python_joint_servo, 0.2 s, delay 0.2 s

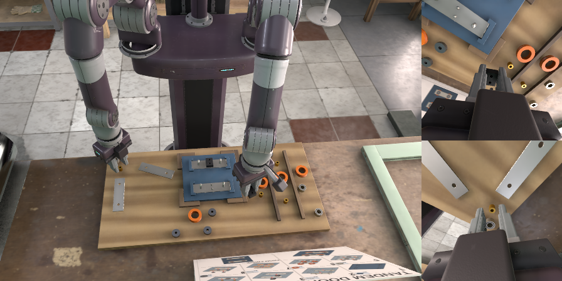R joints 16 33 33 110 -1 4 -61, 349 -273 52, 0 0 -100, 71 -70 0, 26. L joints -12 42 23 85 -1 30 -144, 484 99 89, 0 1 -100, -38 92 1, 21. Torso joints 775. Base. Camera 938 -75 899, -61 8 -79, 10 100 3
right.servo_j([0.284, 0.574, 0.582, 1.917, -0.020, 0.068, -1.058])
right.gripper.move(0.026)
left.servo_j([-0.215, 0.737, 0.401, 1.480, -0.022, 0.522, -2.514])
left.gripper.move(0.021)
torso.move(0.775)
base.move(0.000, 0.000, 0.000)

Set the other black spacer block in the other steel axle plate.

left.servo_j([-0.430, 0.705, 0.434, 1.530, -0.011, 0.476, -2.653])
left.gripper.move(0.000)
